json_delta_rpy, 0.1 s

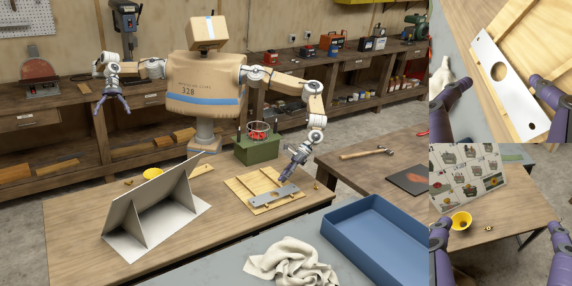R 441 -319 319, 75 32 -57, 40 -92 1, 126, tips 0 -74 146, 0 74 147. L 431 474 82, 53 -50 -69, -83 -15 -53, 77, tips 0 47 147, 0 -46 147. Base. Camera 1640 442 924, -85 -20 -49, -23 97 1

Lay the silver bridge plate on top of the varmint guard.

{"left": {"position": {"x": 7.9, "y": -2.3, "z": -7.4}, "rotation": {"roll": -6.3, "pitch": 4.8, "yaw": 4.9}}}
